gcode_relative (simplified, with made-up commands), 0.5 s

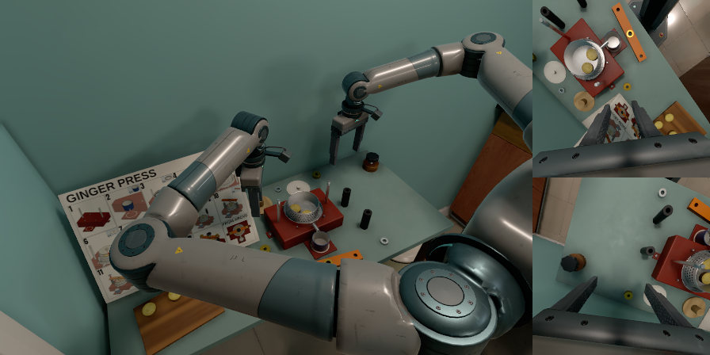R 619 -197 146, 0 0 -100, -5 100 0, 109. L 566 208 190, 0 0 -100, -77 63 -1, 49. Base. Camera 52 491 841, 62 -39 -68, -56 -83 -4

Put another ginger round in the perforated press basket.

T1 G91 G1 X-0.1 Y0.3 Z0.1
T2 G91 G1 X-1.2 Y114.4 Z-28.2
